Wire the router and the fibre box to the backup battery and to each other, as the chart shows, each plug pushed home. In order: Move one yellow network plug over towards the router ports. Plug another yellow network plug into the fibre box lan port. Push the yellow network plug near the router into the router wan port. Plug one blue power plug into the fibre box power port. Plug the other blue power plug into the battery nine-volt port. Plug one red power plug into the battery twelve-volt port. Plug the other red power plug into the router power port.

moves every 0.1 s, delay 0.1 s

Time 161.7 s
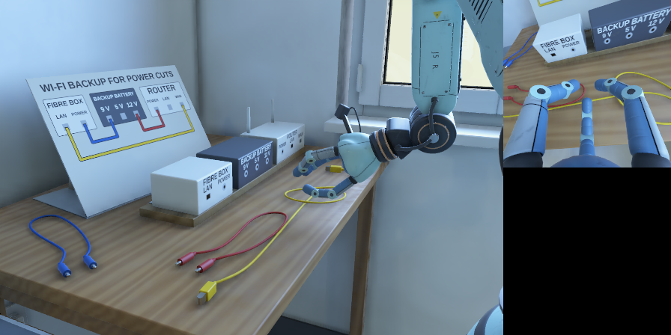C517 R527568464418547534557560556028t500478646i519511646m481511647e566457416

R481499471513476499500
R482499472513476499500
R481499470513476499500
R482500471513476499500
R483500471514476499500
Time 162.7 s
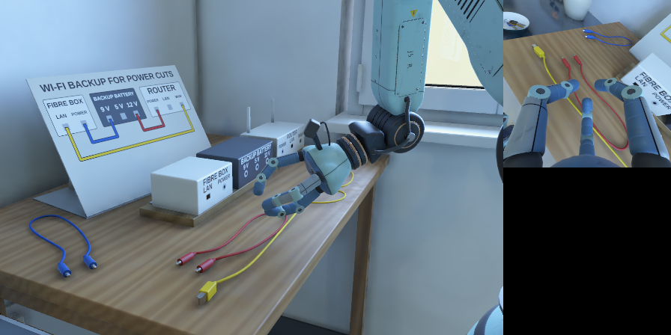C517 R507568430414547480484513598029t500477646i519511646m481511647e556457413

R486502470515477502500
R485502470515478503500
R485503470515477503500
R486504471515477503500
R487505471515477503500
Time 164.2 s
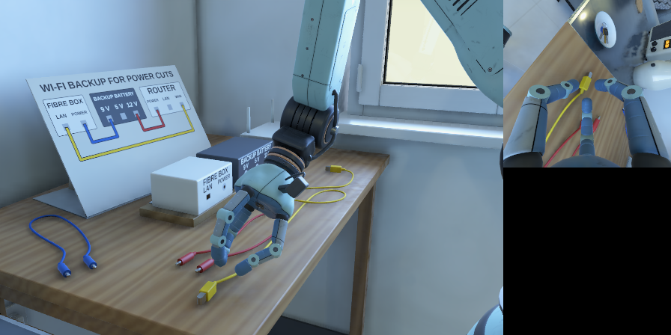C517 R492576396449567446414463535029t500477647i519511646m481511647e538455398

R497503498
R494506496
R490509494
R488512493
R489514493
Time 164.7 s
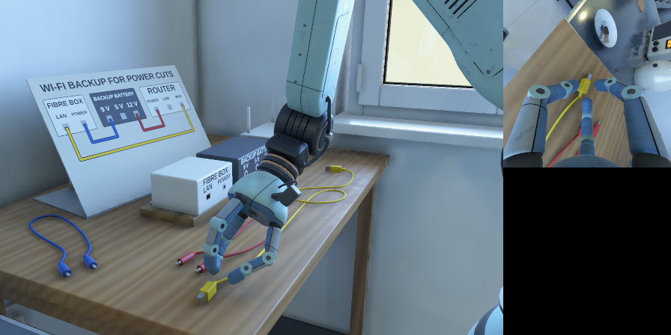C517 R489579394449567446414463535029t500477647i519511646m481511647e536457398

R492513495
R496510496
R498506498
R499504499
Rt500509501i491495500m509494500
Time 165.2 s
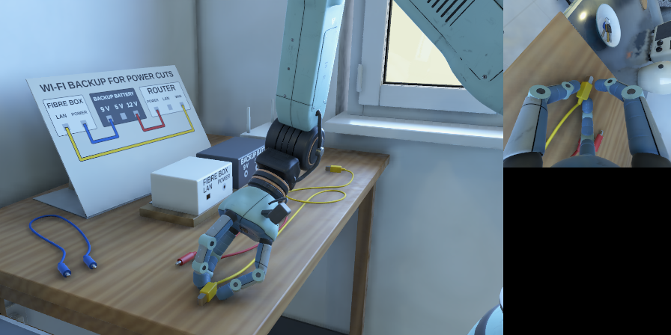C517 R486584392449567446414463535027t500480645i519511646m482512646e532460400

R498504500t500504499i491495496m508494496
Rt500512494i480489489m518488489
Rt500516490i476487483m524485483
R500502500i482489488m521486486
hold
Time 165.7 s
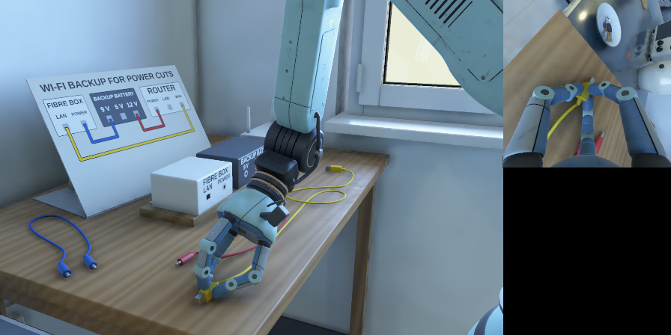C517 R486584392449567446414463535010t500486644i509505643m489508644e531461400

R500503500t500515492i482489488m519486487
Rm519486486
R500504500
hold
hold
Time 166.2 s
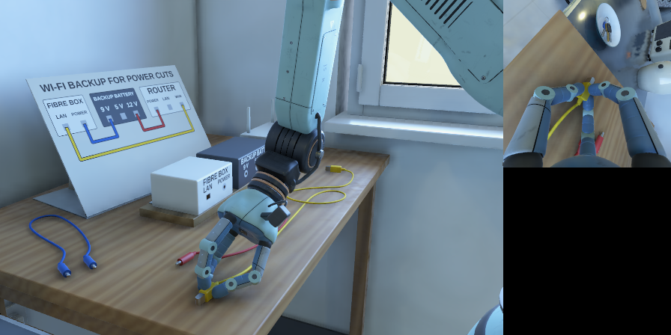C517 R486584392449566445414462535009t500487644i509505643m489509644e531461400

hold
R500502500m518485486
R500500500
R500499500
R500498500
R500497501
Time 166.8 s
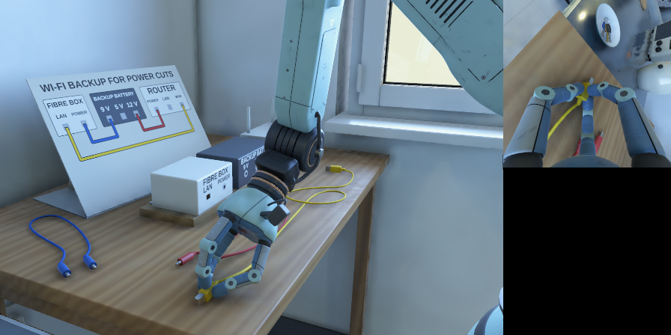C517 R486584392449566446414463535008t500486644i507504642m489508645e532461400

R500496501t500516491i486491490m519485486
R500495500t500511495i495495496m512489492
R500494499i496496497
R500492500
R500492500t500512494i496496497m512489492
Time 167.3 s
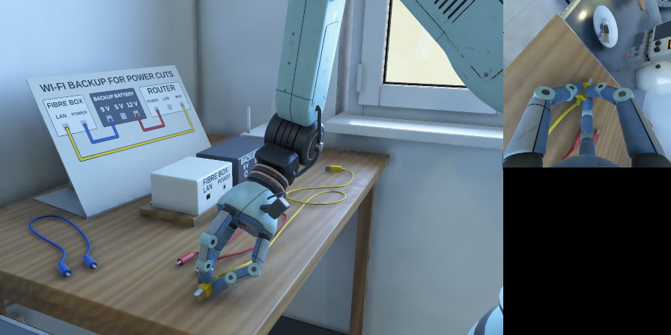C517 R486581392449567446414463535007t500485645i505503641m488507645e533459398

R500495500
hold
R500500500i497496498m511488492
hold
hold
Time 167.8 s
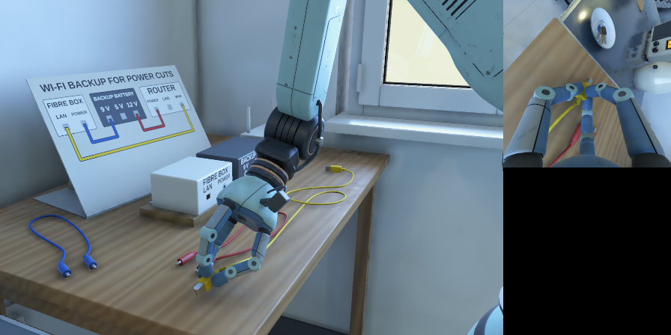C517 R486579392449567446414463535007t500485645i506502641m488507645e534457397

R500497501500501500500t500515492i495495496m514486490
R500493502499502500500t500517490i492493494m516485487
R501490505496503499500m517484487
R502488508493506499500
R502488513489510498500t499517490
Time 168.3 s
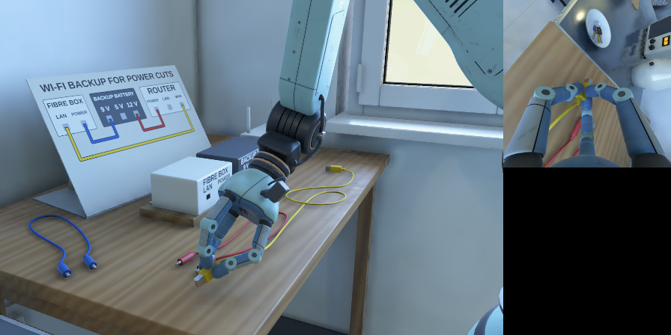C517 R486576394448565445415465540007t500485645i505502641m488507645e535456397

R504489518485512498500
R505491521483513498500
R506493522482515498500t499519488m518483485
R506495524482515497500t499518489i493494495m517483486
R506496525481515497500t499518489i494494495
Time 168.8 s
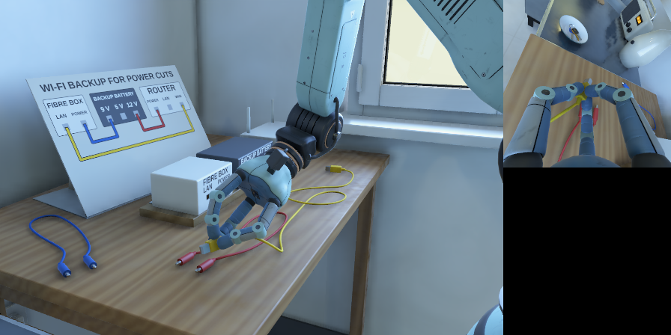C517 R488570404436551442428485567006t500486645i505502641m488507645e539459404

R506497527481515497500t499519488i492493494m518482485
R507497527481515497500t499522486i490492492m521481482
R507497528482515498500t499524484i487490489m524479478
R507497528482515498500t499525483i486489488m525479477
R506497528481515497500t499525483
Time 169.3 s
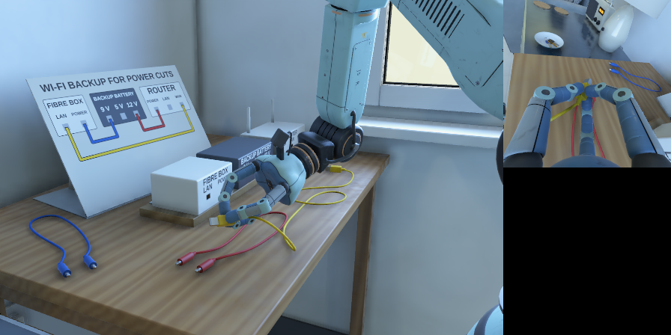C517 R492568419423535447449515585006t500486644i505502641m488507645e543466416

R506498527481514497500t499525483i486490489
R506499526481514498500
R506500526481514498500
R507501525481515498500t499525483i487490490m525478477
R506503524482515498500t499525482
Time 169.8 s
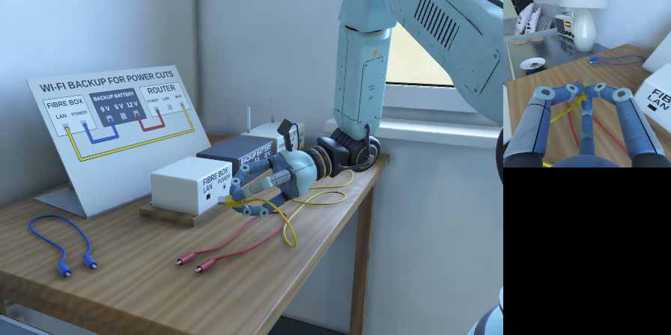C517 R495567435411521459474549583006t500486644i505502641m488507645e549473425

R506504523482514499500t499526482i488490490m525478476
R505506522481514499500
R505508521481515499500t499525482
R504509520481515499500t499525483i489491491
R501510518483513499500t499525483m525477476
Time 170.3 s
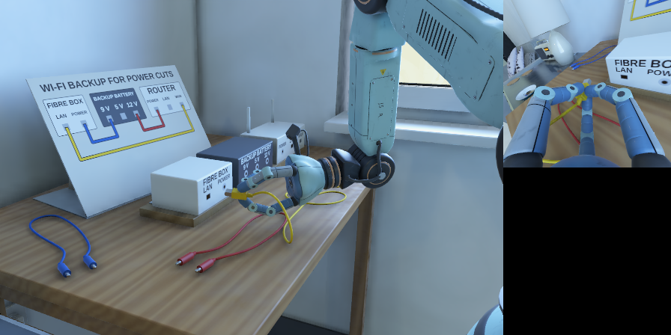C517 R498569448403512478495577564006t500486644i505502641m488507644e553480431

R497509516485511499500t499525483
R493508514489508499500t499525483
R491507511493506499500t499523485i492493494m523478479
R492505507496503499500t499518489i500496499m516481485
R493503504t499519488
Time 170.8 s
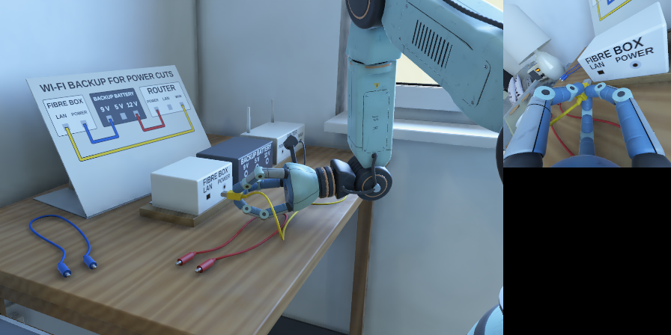C517 R495574456401510491505589546006t500486644i505502641m488507645e552485434

R496501502t498520487i500497499
Rt498520487
Rt498520487m517480485
Rt498520487
Rt498520487
R498501501501501500500t498520487m517480484
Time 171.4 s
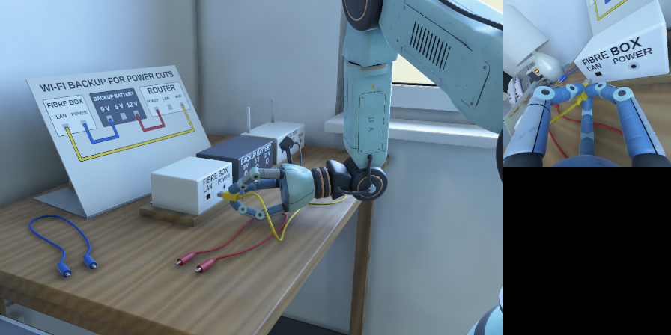C517 R494574456401511491506589545007t500486644i506501641m488507645e551486434

R496503503501502500500t498520487i499498499
R493504504501502499500t498520487
R492504506502502499500t498520487i499498500
R492504505502502499500t498520487
R493504504501502499500t498520487
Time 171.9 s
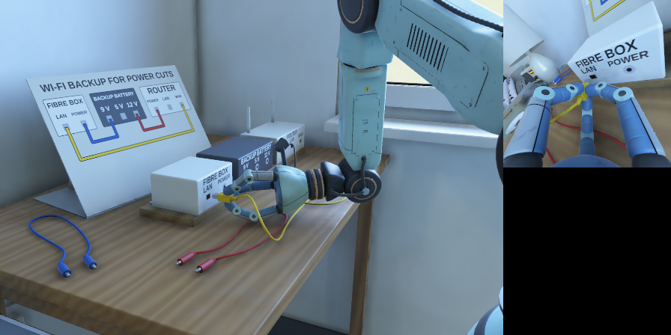C517 R491576459401512495508588547007t500486644i507501642m488507645e549487433

R494502504t498520487i498498499
R495500503t498520487
R496500502t500515492i484494489m521488486
R496500502
R496500502
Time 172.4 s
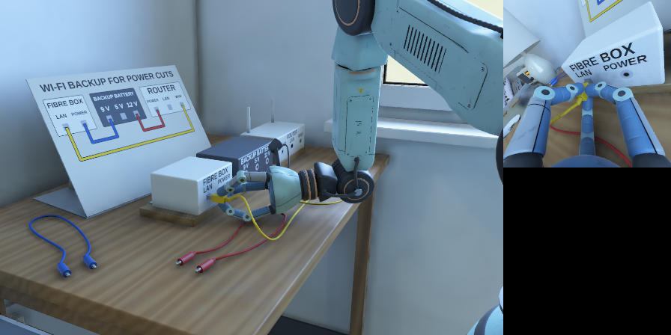C517 R488577460401512496509587548007t500486644i506501642m489508645e547487433

Rt500517491i484493488m522486484
Rt500519489i481491485m525484481
Rt500521487i479489482m527482477
Rt500522486i477489481m529481476
hold
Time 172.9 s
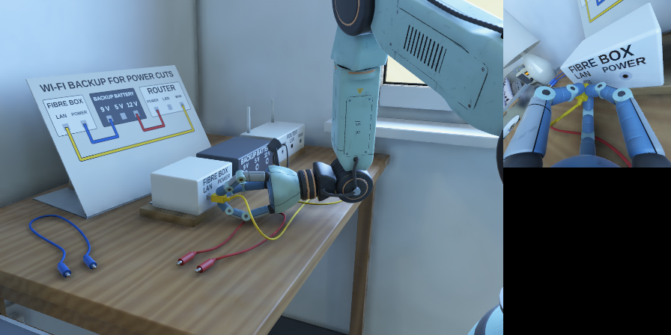C517 R487577461401512496509587548006t500487644i506501641m490508644e547488433

R497500500500501500500
R497501499500504500500
R496501498501506500500
R495501499501504500500
R493501500
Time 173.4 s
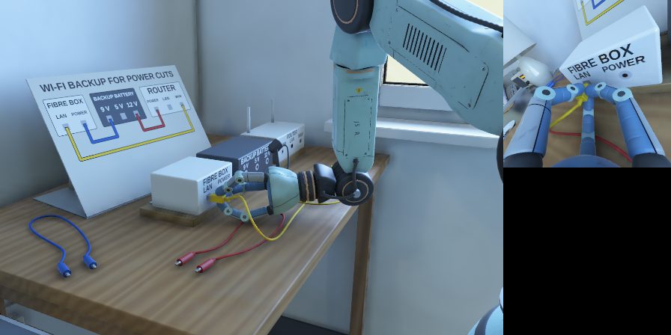C517 R487577461401512502512587548005t500487644i505501641m490509644e546487432

R487501504
R481501507500500500500
R487500503
R498501499
R500501498
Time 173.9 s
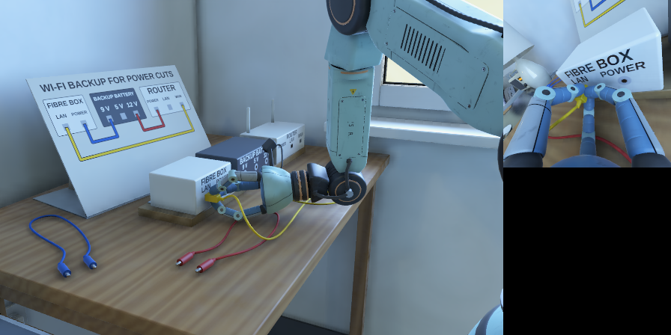C517 R484577462401512503512587547004t500488643i504501640m491509644e544487432

R500501498
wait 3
R501500498
hold
hold
R500501499t500521487i479489482
R499501499t500515492i486493490m520485485
Rt500503499i501501500m505493496
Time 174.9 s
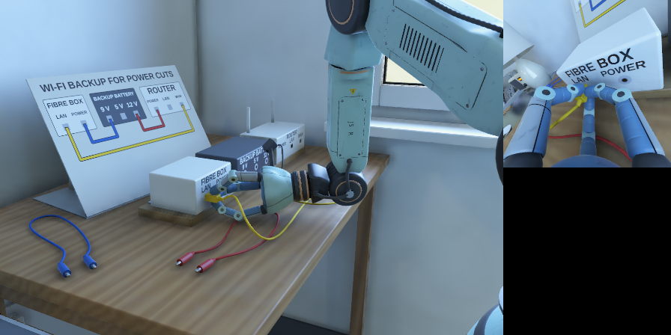C517 R484577462401512503512587547004t500488643i504501641m491509644e545487432

Rt500494503i512508506m494500502
Rt500493503i514509506m492501502
R499500500t500493502i513509505m491500502
Rt500496501i506504502m491500502
Rt500498500i508505502m491502501
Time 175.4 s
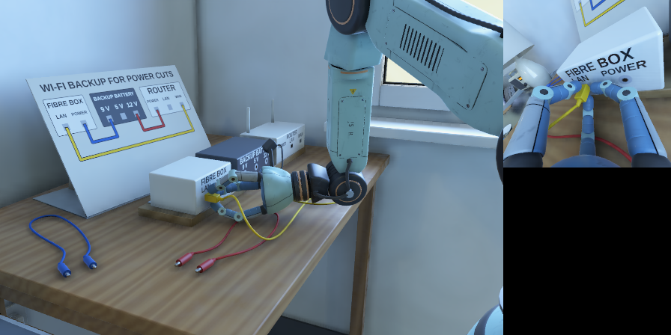C517 R484577462401512503512587548018t500480647i512507645m486509646e545487432

Ri509505503m492503501
R500500500i510505504
R503499500i511505504
R506497500t500499500i512506504m495504501
R511493500i511505503m497504500
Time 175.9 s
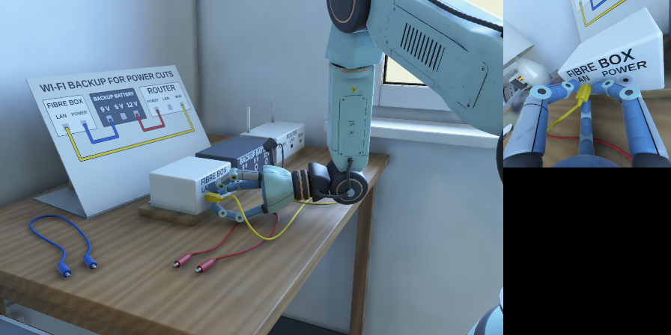C517 R485576462401512503512587547027t500479647i516510646m479510647e545487431

R515489500t500499500i509504502
R515490500t500499500i500499500m502500500
R511493500i495497499m504499500
R505496500i494497498m504498499
hold
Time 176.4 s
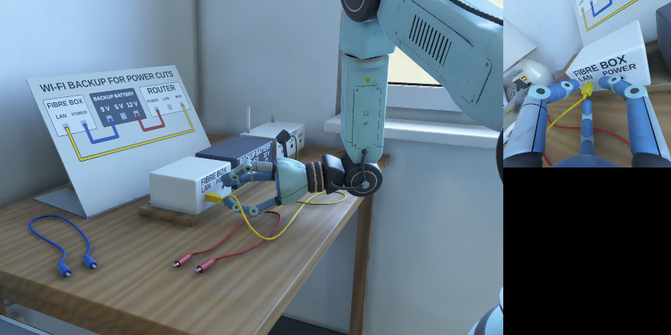C517 R492572462401512503512587548034t500477647i523513648m478513647e550482431

hold
hold
R505497503498500498500
R511493507496499496500
R520489512495498493500
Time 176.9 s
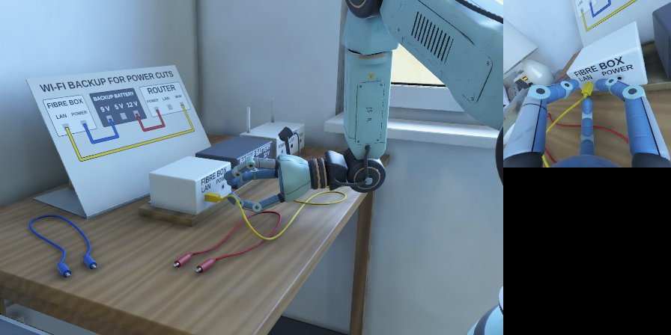C517 R493571462401514502514588546031t500477647i520512646m480512646e550481431

R529486516493498489500
R538485521491498485500
R544487525490498483500
R547490527490498483500
R548492528490499483500
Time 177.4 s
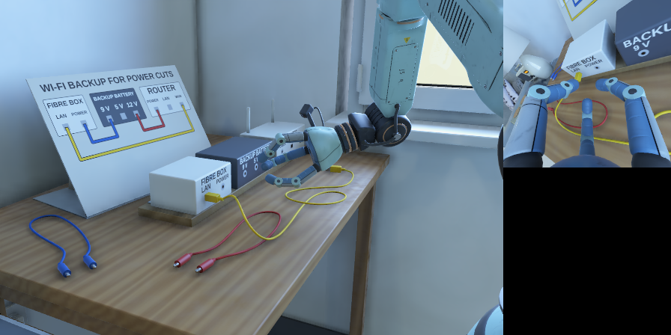C517 R515564474409540493536588531031t500477647i520512646m480512646e565469427

R548494527491499483500
R548494527491498483500
R543494524492499485500
R536495519493500487500
R527496513495500490500
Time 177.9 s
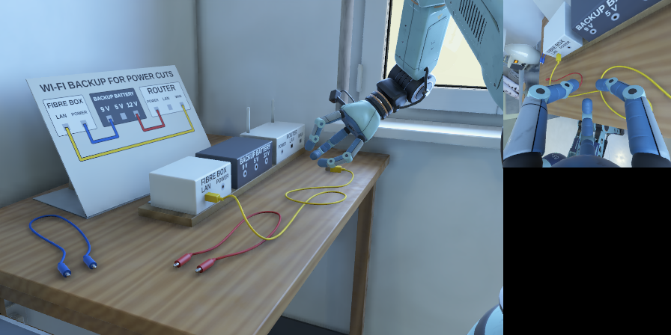C517 R540561487424563484560578518031t500477647i520512646m480512646e574470429

R517497509497500493500
R507499505
R502500501
hold
hold
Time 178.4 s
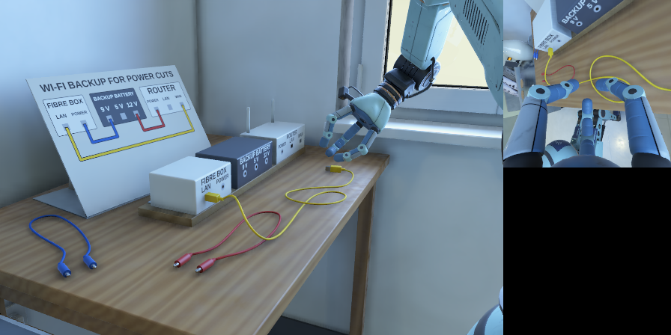C517 R545561489428567482565574516031t500477647i520512646m480512646e576471430

hold
B501497499
B503492497
B504485494
B506480492
B508475491
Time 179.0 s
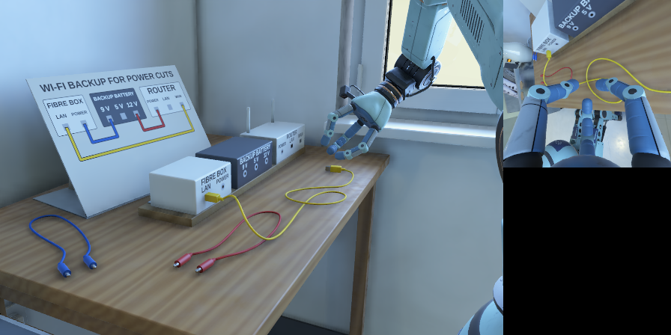C517 R547560494428567483565574515031t500477647i520512646m480512646e577471433

B509471489
B509468487
B510467487
B510466487
B511465487
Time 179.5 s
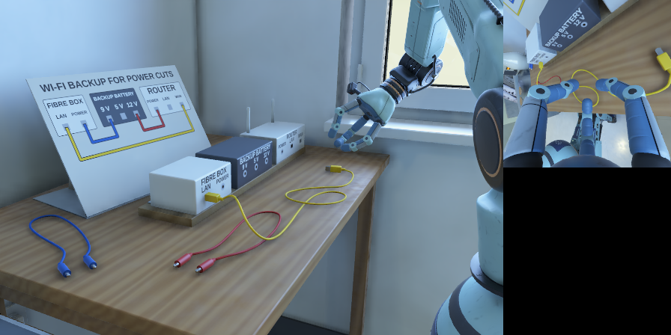C517 R554560513427567486566575512031t500477647i520512646m480512646e581471450

B510466487
B510468487
B509471488
B507475490
B506479492
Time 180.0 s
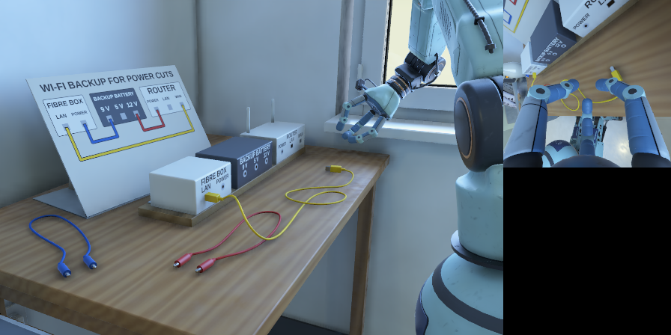C517 R562561532426567490566574509031t500477647i520512646m480512646e586471468

B505485494
B503491497
R499500499
hold
hold
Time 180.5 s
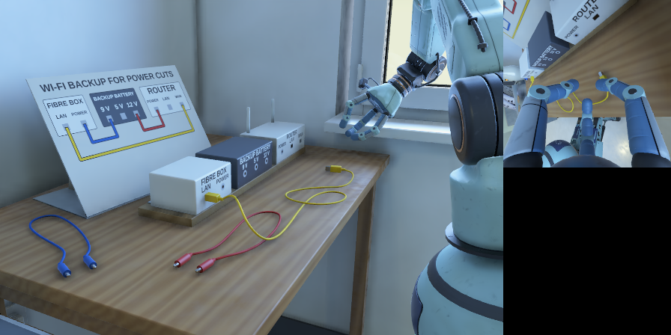C517 R565561538426567491566575508031t500477647i520512646m480512646e589471475

hold
hold
hold
hold
R500504500
R500509501
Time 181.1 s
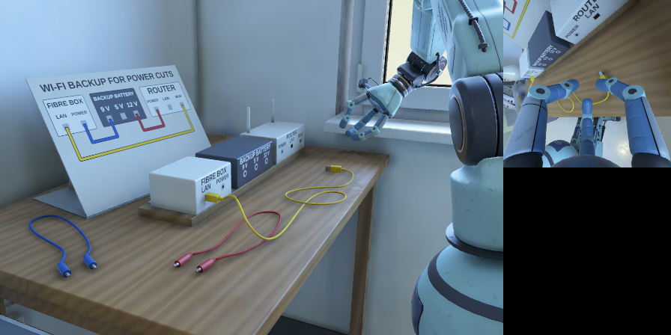C517 R565561538426567491566574508031t500477647i520512646m480512646e589471475

R501516501500499500500
R502522501
R502525501500499500500
R501524500500499500500
R501519500500499500500
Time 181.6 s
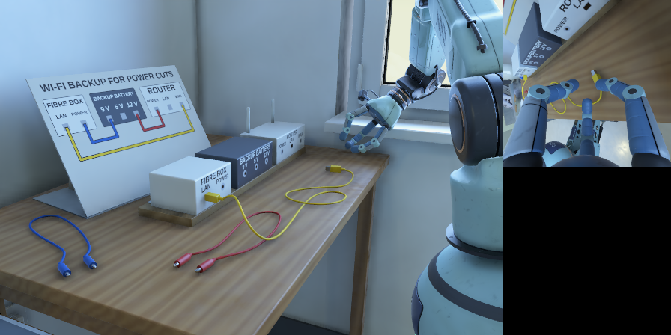C517 R565570538426567490566575509031t500477647i520512646m480512646e590476479

R501512500
hold
hold
R500500500
hold
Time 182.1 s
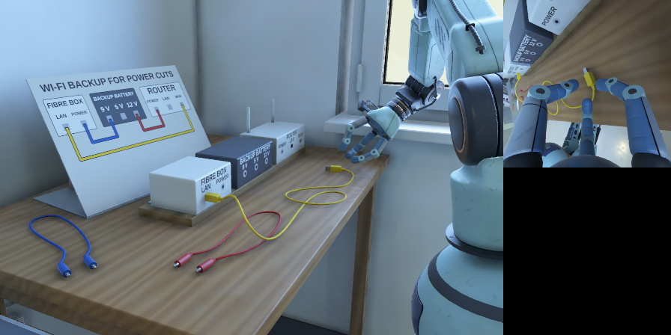C517 R566576538426567489566575510031t500477647i520512646m480512646e590480481

R499501500
R496503499
R493505498
R489509498500501499500
R486512497
R487513497500501500500
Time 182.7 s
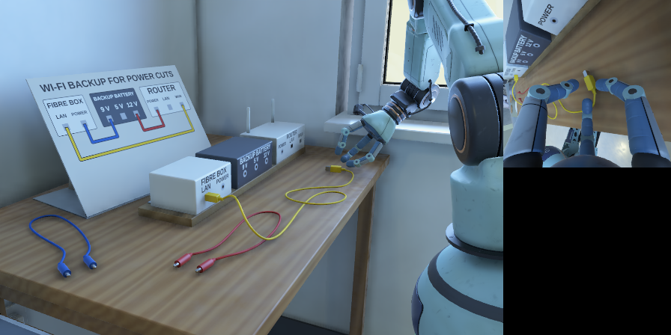C517 R562579538427567490567574509031t500477647i520512646m480512646e588480481

R490512498
R494510499
R497506500
R498504500
Ri500502501
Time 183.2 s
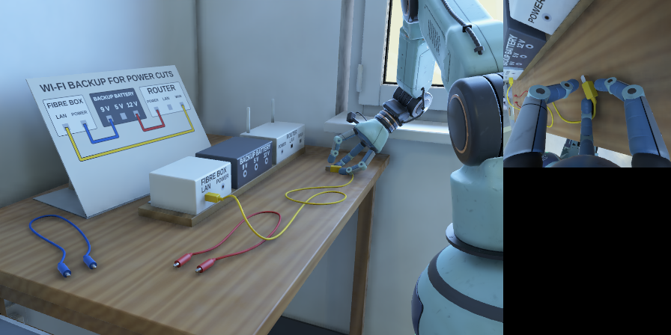C517 R558584537426567490566574509029t500477647i520510646m480510646e586482483

Rm500502501
Rt500506500i496500501m504500501
Rt500511500i491497501m509497501
Rt500506500i495499501m505499501
R500502500t500506497i492497497m508497497
Rt500511494i484493491m516493491
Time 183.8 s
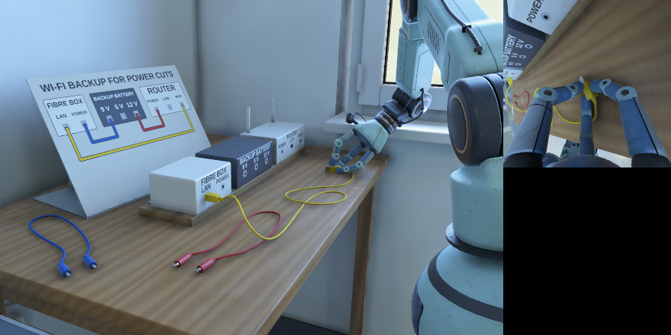C517 R558584537426567490566574509015t500485647i514506647m485506647e586483483

Rt500518490i476489484m524489484
Rt500517491i475488483m524488484
R500501500t500515491m523489484
hold
R500502500i475490483m522490485
hold
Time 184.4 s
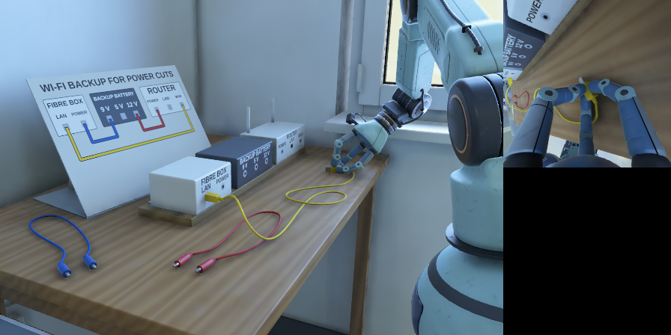C517 R558584537426567490566574509008t500490644i513504645m488504645e586483483

hold
R500501500
R500500500
R500498500
R500496500
R500496500
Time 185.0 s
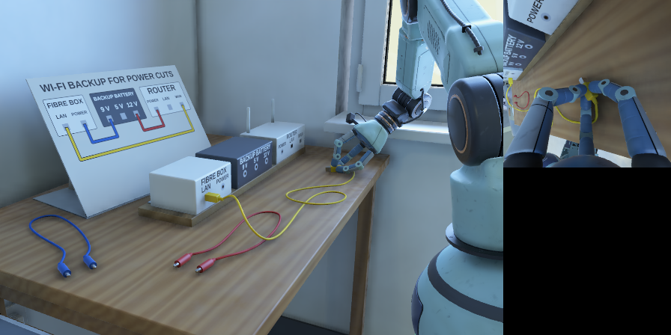C517 R558584537426567490566574509008t500491643i513504645m488504645e586483483

R500496500
R500495500
R500494500t500512493m523491485
R501493500
R501492500
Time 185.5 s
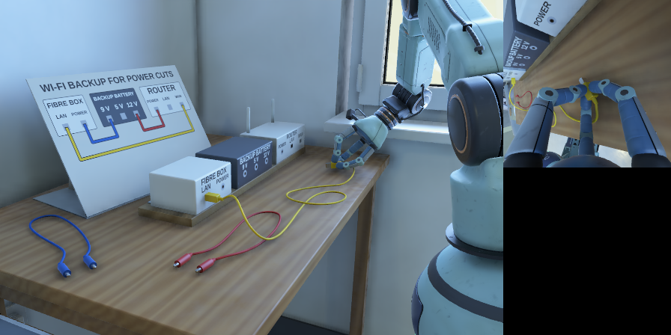C517 R558581537426567490566574509007t500491643i513504645m488505645e586481482

R500495500i474490482
hold
hold
R500496501501501500500t500515491i470489478m527488481
R499492502502501500500t500517489i468487474m529487477
R498488505505501500500i467487473m530486476
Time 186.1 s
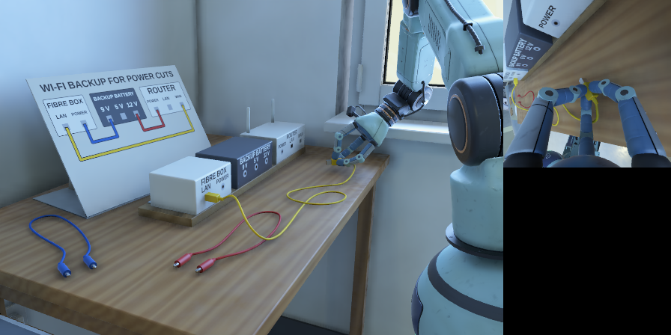C517 R558578537426567491566574509007t500492643i513504645m488505645e586478480

R497486509509501500500t500517489i467486473
R497483512515502500500
R496483515520503501500m530487476
R496487515522503500500
R497491514523503499500
